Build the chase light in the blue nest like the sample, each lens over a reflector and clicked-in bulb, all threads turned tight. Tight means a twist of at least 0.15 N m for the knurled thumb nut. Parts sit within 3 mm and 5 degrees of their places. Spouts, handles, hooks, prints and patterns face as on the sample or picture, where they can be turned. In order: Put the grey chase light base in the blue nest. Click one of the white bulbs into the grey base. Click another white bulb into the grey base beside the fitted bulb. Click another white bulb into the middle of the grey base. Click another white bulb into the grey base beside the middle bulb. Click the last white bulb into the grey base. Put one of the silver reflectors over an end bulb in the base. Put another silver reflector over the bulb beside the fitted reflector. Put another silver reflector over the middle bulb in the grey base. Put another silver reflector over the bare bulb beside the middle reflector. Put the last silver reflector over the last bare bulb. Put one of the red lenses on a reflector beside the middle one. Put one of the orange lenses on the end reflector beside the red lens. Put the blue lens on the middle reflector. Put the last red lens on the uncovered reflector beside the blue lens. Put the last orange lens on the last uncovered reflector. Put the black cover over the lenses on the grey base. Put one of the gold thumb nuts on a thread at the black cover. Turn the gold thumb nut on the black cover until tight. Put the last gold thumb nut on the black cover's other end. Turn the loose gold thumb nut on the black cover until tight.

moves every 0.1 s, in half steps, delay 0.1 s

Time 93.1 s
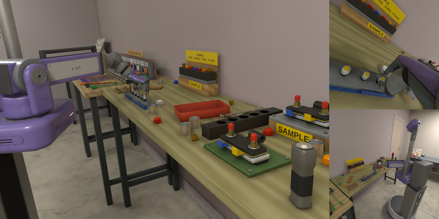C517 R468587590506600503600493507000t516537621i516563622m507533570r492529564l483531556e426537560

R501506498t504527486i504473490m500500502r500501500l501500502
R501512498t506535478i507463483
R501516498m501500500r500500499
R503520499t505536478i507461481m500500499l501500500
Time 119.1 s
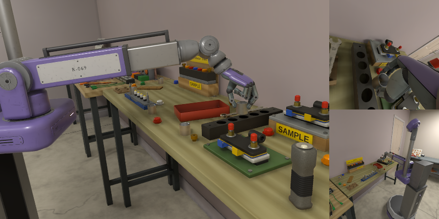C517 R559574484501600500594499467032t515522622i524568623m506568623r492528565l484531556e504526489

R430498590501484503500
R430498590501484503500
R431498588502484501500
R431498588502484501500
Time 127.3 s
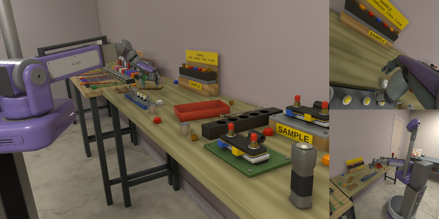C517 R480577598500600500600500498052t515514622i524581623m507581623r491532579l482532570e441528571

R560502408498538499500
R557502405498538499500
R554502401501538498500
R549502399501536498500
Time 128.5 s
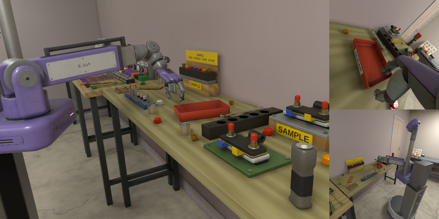C517 R508579535500600501569501428052t515514622i524581623m507581623r491532579l482532570e467530535

R515502391498534499500
R511502389498536499500
R510502388497536501500
R507502389497536501500
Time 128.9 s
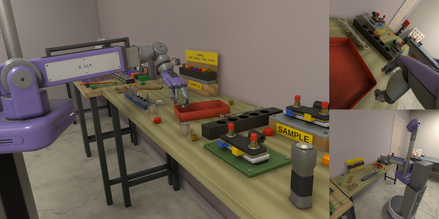C517 R511580512500600501549501413052t515514622i524581623m507581623r491532579l482532570e473530520

R505504393498534499500
R505506399498530499500
R503508414500522500500
R501510437500512500500
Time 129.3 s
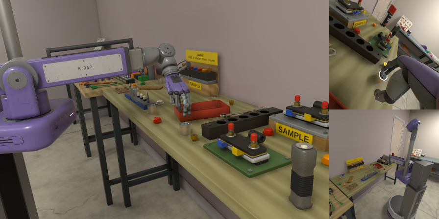C517 R512581491500600500528500404052t515514622i524581623m507581623r491532579l482532570e478531506

R500510465
R500504485
R500500496
hold
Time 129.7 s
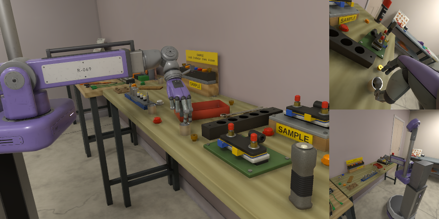C517 R512583485500600500525500403052t515514622i524581623m507581623r491532579l482532570e478532503

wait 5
R496500498
hold
hold
hold
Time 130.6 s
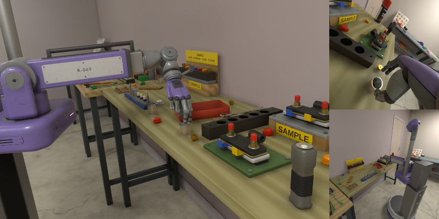C517 R512583485500600500525500403052t515514622i524581623m507581623r491532579l482532570e478533503

R499508497
R499518497
R498526499
R496528498
R499524497
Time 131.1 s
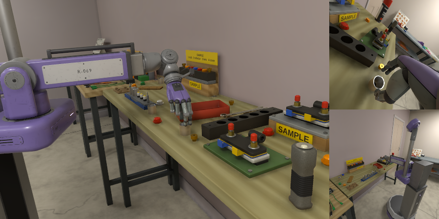C517 R512587485500600500525500403052t515514622i524581623m507581623r491532579l482532570e477537503

R499520497t500501500i500501500m500498500
R499514497t500505500i500497500m500494500
R498510499t500508500i500494500m500491500
R498506499t500511500i500491500m500489500
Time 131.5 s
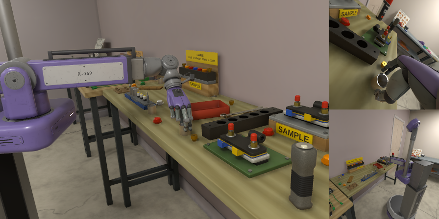C517 R512591485500600500525500403048t515516622i524580623m507578623r491532579l482532570e477540503

Rt500508500i500491500m500494500
Ri500493500m500495500
Rt500497499m500496498r500500499
Rt501507497i499494499m499491497r500499496l501500498
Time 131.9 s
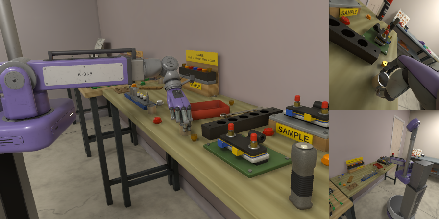C517 R512592485500600500525500403035t515522622i524571623m507571624r491532579l482532570e477540503

Rt502518494i498490498m499488496l501499496
R499496497t502522494r500499496l502499496
R499478497t502524493i499488498m500487496r500499496l502499496
R499456502t501516496i499492499m500490498r500499496l502500496
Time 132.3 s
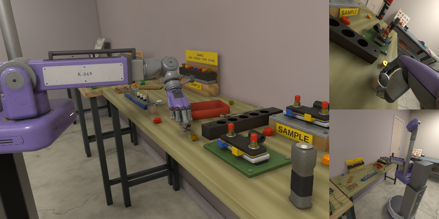C517 R512591485500600500525500403032t515522621i523569623m506569623r492531575l483531566e477539503

R497438523500496500500r500499496l501499496
R493434547500492500500m500490497r500499496l501499496
R488452571500480500500t501519495i499491498m500489496r500499496l500499496
R486472588500470500500t501521494i499489498m500487496r500499496
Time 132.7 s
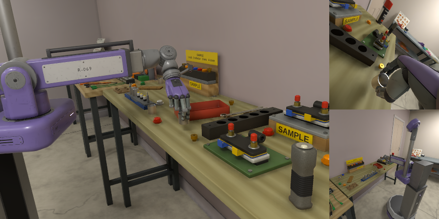C517 R511579491500600500529500404032t515521622i524569623m506569624r492529571l484530561e475529510

R485486594500464500500t502524493i499488497m500486495r500499496
R484490596500462500500r500499496l500501499
R481494599502462501500r500500496l500501499
R478494600502462501500r500500496l500501499
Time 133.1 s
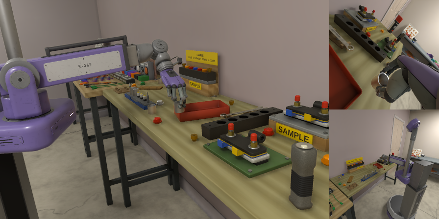C517 R508576512500600499552499415032t515521622i524568623m507568624r492528567l483530558e467528523

R476494601502462501500
R472492604502462501500
R470492603502462501500
R469494600503462499500
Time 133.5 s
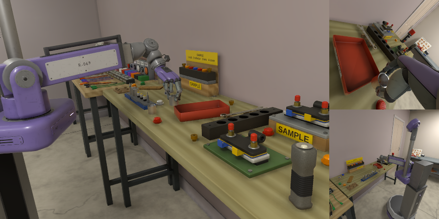C517 R503575533500600499573500432032t515521622i524568623m507568623r492528565l483531557e459526536

R466494598503462499500
R464492598502462501500
R460492596502460501500
R459494593502462501500
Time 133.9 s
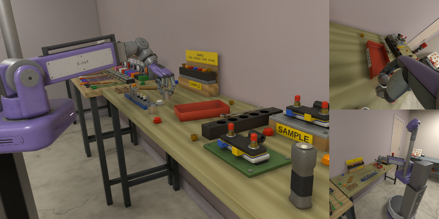C517 R496574554500600499589499454032t515521622i524568623m507568623r492528565l483531557e451525547

R457494593502462501500
R454492589502462501500
R452492586502462501500
R450492585502462501500
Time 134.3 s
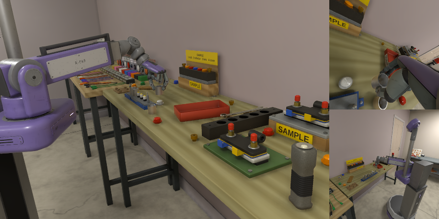C517 R487573573500600499598500480032t515521622i524568623m507568623r492528565l483531557e442524557

R447492586502462501500
R446492583502462501500
R447494577502462501500
R451494568502462501500
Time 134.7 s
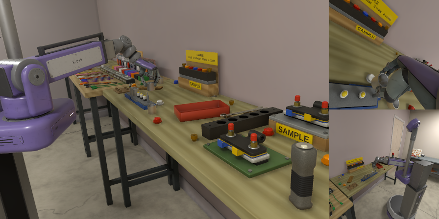C517 R476571591500600499600500507032t515521622i524568623m507568623r492528565l483531557e434523565

R450494565502462501500
R448496564502462501500
R449506561502468501500
R454514556502476501500
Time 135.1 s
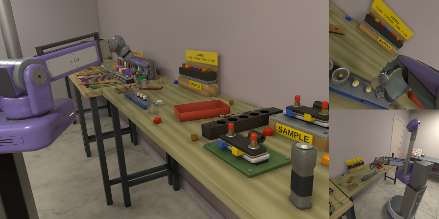C517 R465570605501600499594500533032t515521622i524568623m507568623r492528565l483531557e428523571

R466524538501486503500
R483528519
R493518506t503521494i498492498m499488495r500501497l501500500
Rt502517496i498494499m499490496
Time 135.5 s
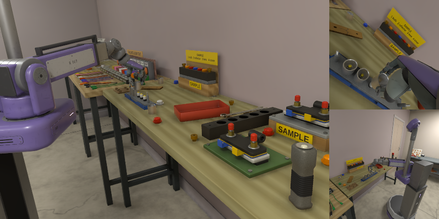C517 R459576613500600499591500541032t515521622i524568623m507568623r492528565l483531557e425527575

hold
Ri499493499
Rl500500501
hold
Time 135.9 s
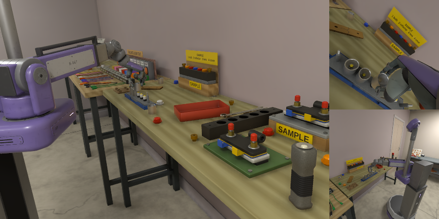C517 R459576613500600500591500541032t516521622i524568623m506568623r492529564l483531556e425527575

hold
R503504497
R503510497
R503516497
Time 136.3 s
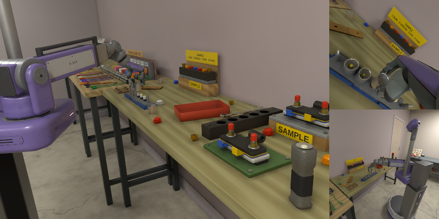C517 R459577613500600500591500541032t516521622i524568623m506568623r492529564l483531556e425528575

R501522498
R501526498
R499526497
R499522497
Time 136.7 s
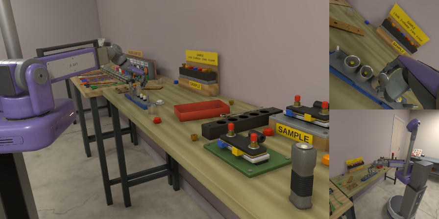C517 R459582613500600499591500541032t516521622i524568623m506568623r492529564l483531556e426532575

R499516497
R501512498
R501510498t500517496
hold
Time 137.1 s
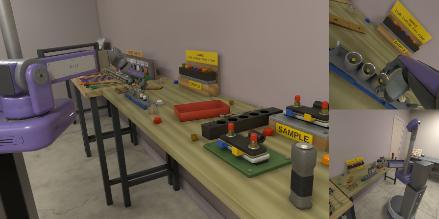C517 R459586612500600499591500541032t515521622i524568623m506568623r492529564l483531556e426535575

hold
Rt500520494i499492498m500489496
hold
hold
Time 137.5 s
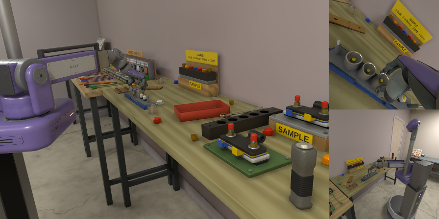C517 R459586613500600500591500541032t515521622i524568623m507568623r492529564l483531556e426535575

Rt501510498i499496499m500494498r500500499
R501496498t501500500i500500501m499500500r500500499l500500499
Rt500499500i500501500r499500500l500500499
Rt500499500i500501500m500501500r499500500l500500501
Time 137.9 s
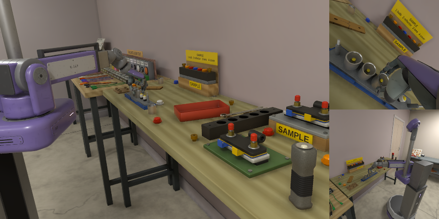C517 R459586613500600499591500541035t515520622i524569624m506569623r492529564l483531555e426535575

Rt500499500i500501500r500500501l500500501
Ri500501499m500501500r501500500
Rt500496500i500505500m500505500r501500500
R499486497t500497500i500506500m500506500r500500505l500500505
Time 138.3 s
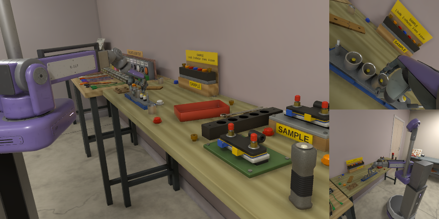C517 R459586612500600500591500541038t515518622i524571623m506571623r493529564l482531556e426535575

R499468497t500498500i499505500r499501510l500500509
R499444497t500501500l500501511
R501428498t500503500r499502508l500501509
R501430498r500501503l500501506
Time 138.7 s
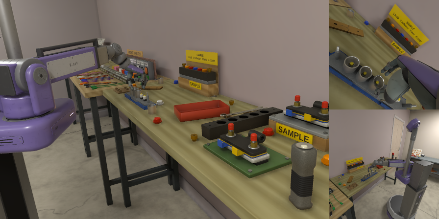C517 R459575612500600500591500541044t515517622i523576623m506576623r492530575l482531567e426526574

R501448498r500501503
R500468500
Rl500501502
R499496497
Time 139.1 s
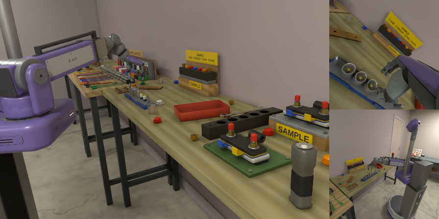C517 R459568613500600500591500541042t515519622i523576623m506576623r492531578l482532570e426520575

hold
hold
B499501500
B498504499
B496508499
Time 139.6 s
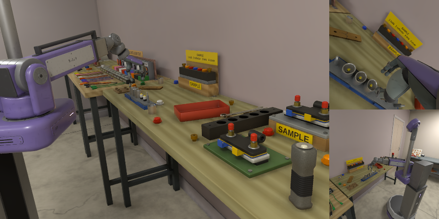C517 R459568613500600500591500541042t515519622i523576623m506576623r492531578l482532570e425520575

B493512499
B490517498
B488521497
B486524496
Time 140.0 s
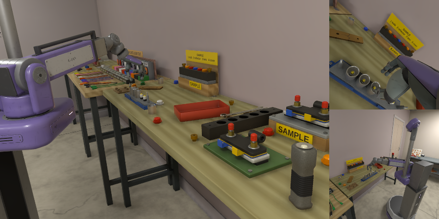C517 R457568618500600500591500541042t515519622i523576623m506576623r492531578l482532570e422521582

B485527496
B483531496
B481535495
B478539495
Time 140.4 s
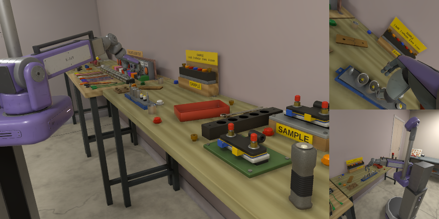C517 R452568629500600500592500540042t515519622i523576623m506576623r492531578l482532570e417521594

B476542494
B475544494
B474546493
R501498498 B473548494
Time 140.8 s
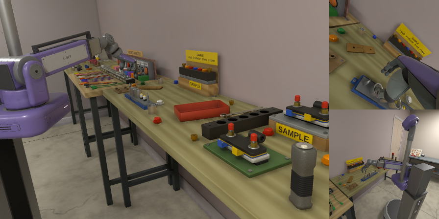C517 R444568648500600500593500538042t515519622i523576623m506576623r492531578l482532570e409521611

B473549493
B472551493
B471552493
B470553493
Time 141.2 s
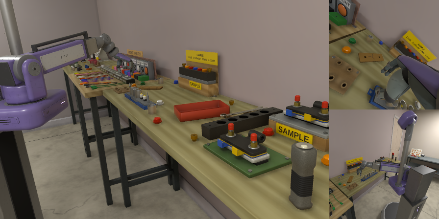C517 R437568665500600500593500536042t515519622i523576623m506576623r492531578l482532570e400520632

B470554492
B470554492
B470554493
B470553493
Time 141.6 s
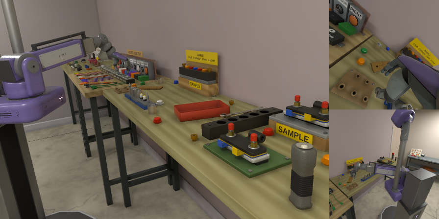C517 R429568686500600500594500534042t515519622i523576623m506576623r492531578l482532570e391520654

B471552493
B471552493
B472550493
B473547493
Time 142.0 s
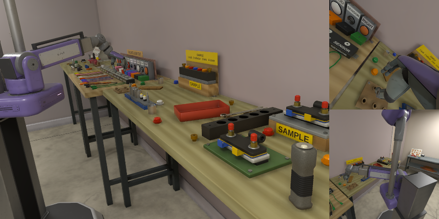C517 R420568710500600499595500532042t515519622i523576623m506576623r492531578l482532570e383520675

B475545494
B476543494
B477541494
B479538495
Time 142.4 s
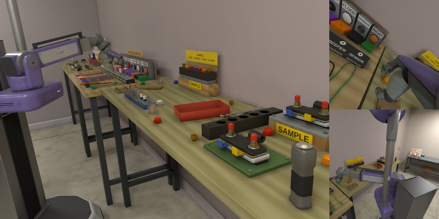C517 R415568725500600500595500530042t515519622i523576623m506576623r492531578l482532570e376520694

B481535495
B482532495
B484528496
B486524497
